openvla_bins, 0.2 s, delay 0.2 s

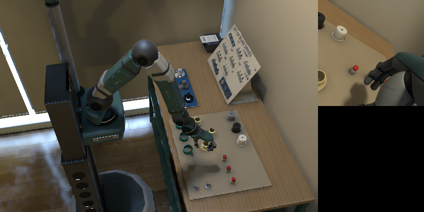R 210 194 1609, 1 69 73, 98 13 -13, 38, tips 15 21 125, 24 73 126, 6 74 125. Base. Camera 1434, -1 -69 -72

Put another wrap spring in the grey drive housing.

133 163 115 130 139 141 100 128 128 128 128 128 128 128 128 128 128 128 128
